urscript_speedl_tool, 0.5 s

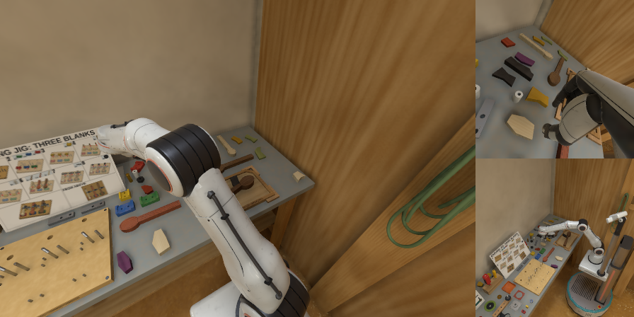R -279 594 566, 3 100 1, 88 -3 47, 28, tips 22 33 177, 21 101 178, 9 62 105, -14 57 93, -30 56 84. Base. Camera 672, 0 66 75, 100 0 0

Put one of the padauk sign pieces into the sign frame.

speedl(in_tool([0.098, -0.234, 0.047, 0.00, 0.01, -0.12]), a=5)
rq_move(203)
set_thumb([0.000, 0.000, 0.000])
set_index([0.000, 0.000, 0.000])
set_middle([0.000, 0.000, 0.000])
set_ring([0.000, 0.000, 0.000])
set_little([0.000, 0.000, 0.000])
set_base([0.000, 0.000, 0.000])
